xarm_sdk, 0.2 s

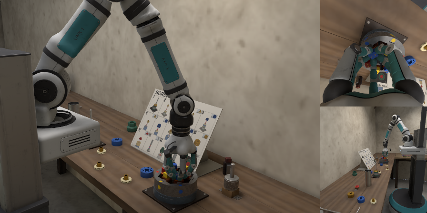R 379 -247 102, 1 2 -100, 61 79 2, 16, tips 0 -17 145, 17 -5 146, 9 12 146, -9 13 145, -16 -5 146. Base. Camera -412 -896 638, 70 66 -28, 69 -72 2
arm.set_servo_cartesian([379.0, -246.5, 101.9, 178.7, 0.0, 142.5])
arm.set_gripper_position(86)
arm.move_thumb(0.0, -17.0, 145.3)
arm.move_index(16.8, -5.3, 145.8)
arm.move_middle(8.9, 12.4, 145.6)
arm.move_ring(-9.3, 12.7, 145.5)
arm.move_little(-16.1, -4.9, 145.7)
base.move(0.0, 0.0, 0.0)

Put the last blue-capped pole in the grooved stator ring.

arm.set_servo_cartesian([379.4, -246.8, 99.5, 178.7, 0.1, 142.4])
arm.set_gripper_position(6)
arm.move_thumb(0.0, -9.1, 141.3)
arm.move_index(2.9, -3.0, 137.9)
arm.move_middle(9.8, 6.3, 143.2)
arm.move_ring(-10.1, 6.7, 143.4)
arm.move_little(-2.1, -2.9, 137.7)
